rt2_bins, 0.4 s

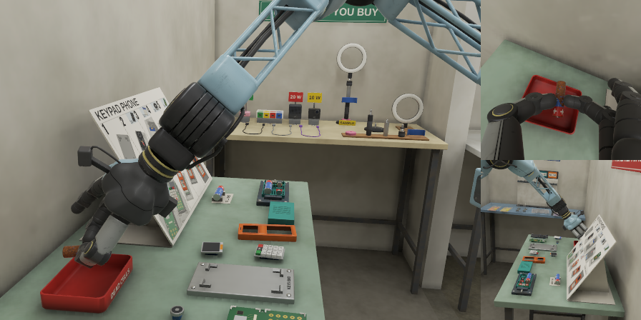R 936 -66 70, 63 -19 -76, -6 -98 19, 10, tips 0 -19 158, 30 94 176, 0 14 161, -30 94 176. Camera 834 568 387, -22 -94 -27, -97 22 2

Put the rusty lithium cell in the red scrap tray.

0 127 128 111 128 126 128 255 128 125 130 128 128 128 128 134 134 128 128 128
